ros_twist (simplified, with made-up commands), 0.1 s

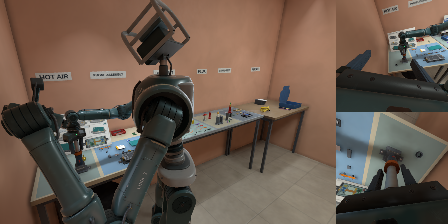R 523 -227 140, 1 -1 -100, 51 86 0, 48. L 422 175 474, 44 -86 -25, -85 -31 -43, 110. Base. Camera 92 691 637, -11 -95 -29, -99 12 0

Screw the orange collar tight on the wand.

right_twist: {linear: {x: -0.001, y: 0.001, z: -0.004}, angular: {x: -0.03, y: 0.02, z: 2.10}}
right_gripper: {position: 0.048}
left_twist: {linear: {x: 0.000, y: 0.000, z: 0.000}, angular: {x: 0.00, y: 0.00, z: 0.00}}
left_gripper: {position: 0.110}
cmd_vel: {linear: {x: 0.000, y: 0.000}, angular: {z: 0.00}}
